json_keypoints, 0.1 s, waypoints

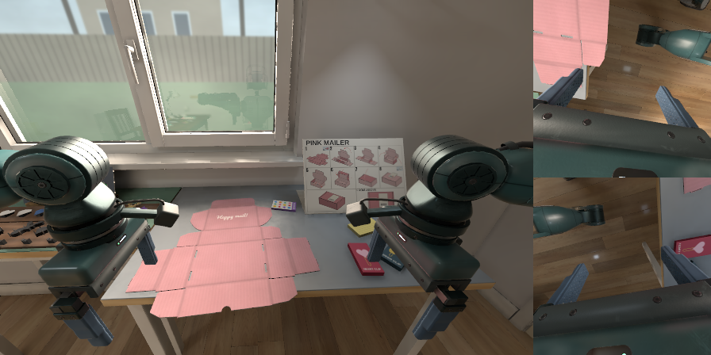R 310 -213 170, 1 0 -100, 100 1 1, 110. L 312 209 171, 1 0 -100, -100 -1 -1, 110. Base. Head -1 26. Camera 121 -2 459, 90 -2 -44, -2 -100 0
{"right": {"points": [309.1, -212.4, 289.9, 244.7, -213.2, 169.6, 374.7, -211.9, 170.2]}, "left": {"points": [310.3, 208.9, 290.8, 246.9, 208.0, 169.9, 376.9, 209.1, 171.6]}, "base": [0.0, 0.0, 0.000], "head": [-0.022, 0.454]}

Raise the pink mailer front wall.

{"right": {"points": [309.0, -212.5, 289.8, 244.6, -213.3, 169.5, 374.6, -212.0, 170.1]}, "left": {"points": [310.4, 209.7, 290.4, 247.6, 207.6, 169.3, 377.6, 208.3, 171.7]}, "base": [84.4, 17.7, 0.081]}
